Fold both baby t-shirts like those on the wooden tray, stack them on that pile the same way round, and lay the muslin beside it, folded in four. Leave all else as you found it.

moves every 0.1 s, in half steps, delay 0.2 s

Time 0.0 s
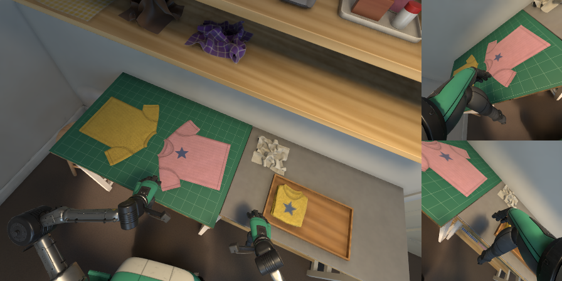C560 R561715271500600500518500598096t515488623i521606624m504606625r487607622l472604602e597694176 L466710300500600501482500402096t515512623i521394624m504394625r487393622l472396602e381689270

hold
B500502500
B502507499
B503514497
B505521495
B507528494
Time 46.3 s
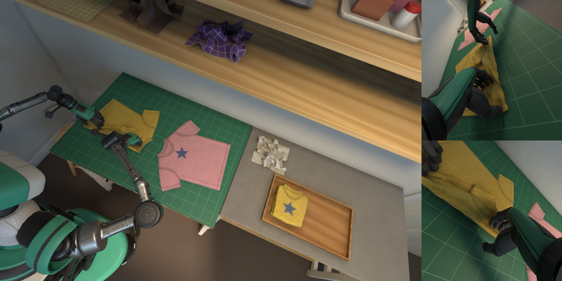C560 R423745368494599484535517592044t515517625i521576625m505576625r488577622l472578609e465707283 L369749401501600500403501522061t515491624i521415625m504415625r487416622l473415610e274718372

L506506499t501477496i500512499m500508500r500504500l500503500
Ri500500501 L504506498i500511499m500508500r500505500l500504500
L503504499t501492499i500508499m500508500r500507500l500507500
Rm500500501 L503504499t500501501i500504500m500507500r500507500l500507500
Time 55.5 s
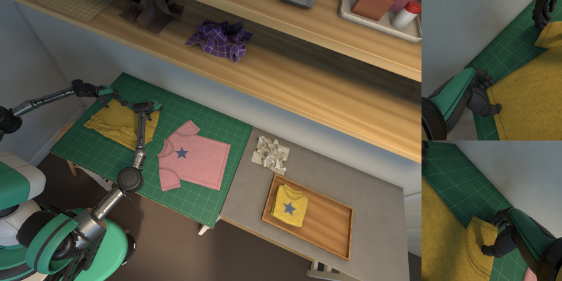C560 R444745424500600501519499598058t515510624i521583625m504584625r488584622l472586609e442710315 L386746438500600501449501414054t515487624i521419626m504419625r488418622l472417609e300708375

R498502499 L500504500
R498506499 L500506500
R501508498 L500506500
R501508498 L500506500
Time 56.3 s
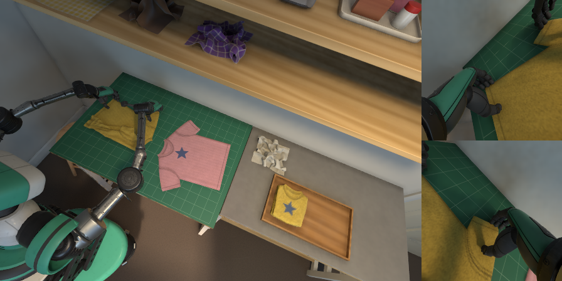C560 R444746424500600501519498598058t515510624i521583625m504584625r488584622l472586609e442711315 L386748438500600501449501414054t515487624i521419626m504419625r488418622l472417609e300709375

L500510500
hold
hold
R501510498t500503500i500498500m500499500r500496500l500496500
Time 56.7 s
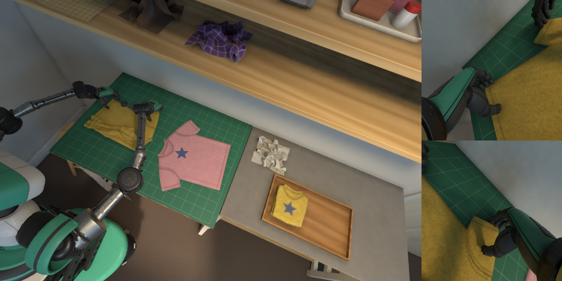C560 R444746424500600502519498598058t515510624i521583625m504584625r488584622l472586609e442711315 L386749438501600501449501414054t515487624i521419626m504418625r488418622l472417609e300709375

Rt500512499i500494500m500497500r500494500l500494500
R501510496t501521497i500489499m500494499 Lt501497500i500501500m500501500r500504500l500504500
R501510496t502530494i499485498m500490498r500496500l500496500 L500510500t501490500i500505500m500503500r500506500l500505500
R502510494t502525494i499486498m500489499r500495500l500495500 L499510497t501482498i500509499m500505499
R501508496t501511498m500491500r500493500l500492500 L498510496t502472495i499514498m500508499l500503500
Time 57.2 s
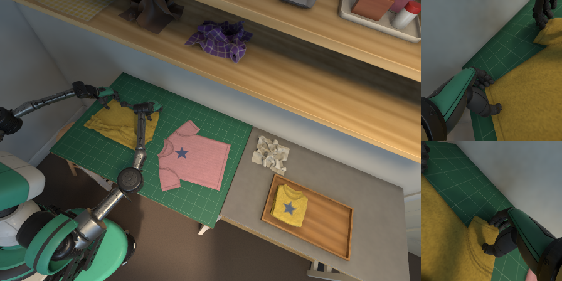C560 R444747424500600502519498598046t515519624i521577625m504582625r488579622l472581609e443711315 L386749438501600501449501414054t515487624i521419626m504418625r488419622l472418609e300709375

R501508496t500501501i500497500r500494500l500494500 L498508496t503472493i499514497m500509498r500504500l500504500
R501508496t499490503i501503501m500500501r500498500l500499500 L497508498t502483495i500510498m500508499r500506500l500506500
R500508493t498484504i501507502m500502502r500501500l500502500 L498506496t500497500i500505500m500506500r500508500l500507500
R500510493t499483504i501508502r500503500l500503500 L498506496t499506503i500501501r500507500l500507500
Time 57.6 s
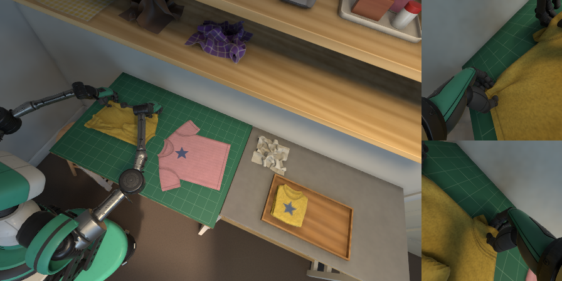C560 R444747423500600502519498598013t517540620i520564623m504571623r488572622l472573609e444711314 L386749438501600501449501414019t516463620i520432624m504426624r488425622l472423609e298710375

R500510493t499487503i500503501m500499502r499500500l501500500 L496508495t499507503i500500501
R500512493t499490502r500499500 L496510495t499510503i500497501m500500501r500499500l501500500
Rt499497501i500497500m500496500r500497500l500497500 Lt499512503i500497501l501498500
R502514494t500506499i500496499m500499499r500495500l500495500 L498512496t499512503i500497501r500497500l500497500
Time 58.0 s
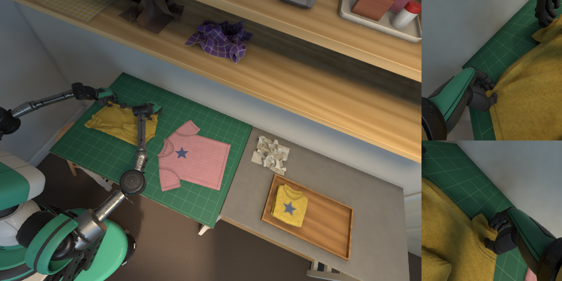C560 R443747422501600502519498598031t515526624i521572625m504573625r488573622l472575609e445711313 L385749437501600501449502414014t516462621i521435624m504431624r488433622l472431609e297710376

R502512494t501517496i500492498m500497499r500495500l500495500 L496512495t499507502m500499501r500501500l500501500
R502512494t502525492i499488497m500495499 L496512495t500500501i500501500r500504500l500504500
R501510496t502523492i499488497m500494499r500498500l500498500 L498514496t501491498i500506498m500502499
R501510496t502515494i500491497m500493499r500497500l500497500 L496512495t502482494i500512497m500506498
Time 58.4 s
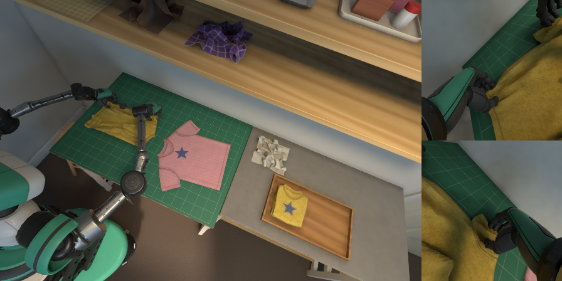C560 R443747420500600502519498598024t515530623i521567624m504571624r487568622l472570609e446711312 L385749436501600502449502414023t515469623i521432625m504430625r488431622l472429609e296710376

R501510496i500491498r500497500l500496500 L496512495t503477491i500513496m500507498r500502500
R501510496t501510497m500496500r500497500 L498510496t502483493m500506499l500501500
R500510493t501510496i499490497m500497500r500497500l500497500 L496508495t501489496i500509498m500504500r500502500l500502500
R500510493t501511496i499488497m500496500r500497500l500497500 L496510495m501504500r500502500l500503500
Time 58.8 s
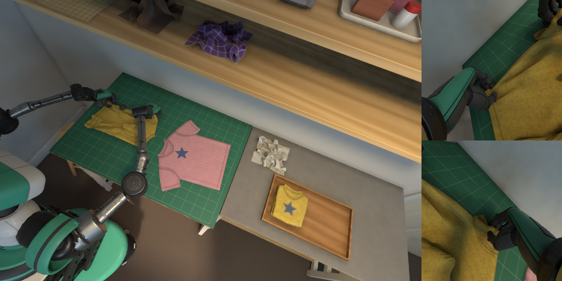C560 R443747420500600502519498598002t517546619i521562624m504564623r487565622l472567609e447712311 L384749435501600501449502414004t517456619i521439623m504434623r488435622l473433609e295710376

R500510493t501511495i500487496m500496500r500497500l500497500 L496510495t501489495i499511497m501505499r500503500l500503500
R502512494 L496512495t501488495i499512497m500505499r500503500l500503500
R502512494t502513494i500486495m500496499r500498500l500498500 L496512495m500505499
R500512493r500498500 L496512495i500513496m500505499r500502500l500502500
